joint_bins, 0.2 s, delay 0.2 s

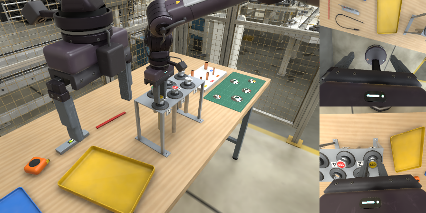R joints 101 21 -128 57 -66 27 -46, 628 -240 248, 0 0 -100, 10 100 0, 26. L joints 135 17 -127 87 -72 43 152, 531 117 457, 0 0 -100, 0 -100 0, 110. Torso joints 837. Camera 311 315 663, 41 -71 -58, -87 -49 -2

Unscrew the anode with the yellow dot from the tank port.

128 128 129 128 127 127 49 1 128 128 128 128 128 128 128 255 128
